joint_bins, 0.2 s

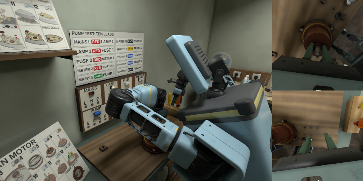R joints 150 61 -105 129 -81 82 51, 429 -248 216, 24 6 -97, 26 -96 0, 46. L joints 136 14 -100 109 -74 79 16, 399 0 148, -1 0 -100, -97 -26 1, 29. Torso joints 396. Base. Camera -31 664 651, 63 -70 -33, -74 -67 1

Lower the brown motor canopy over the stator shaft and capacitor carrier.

128 128 128 128 128 128 128 106 128 128 128 128 128 128 128 0 128 128 128 128
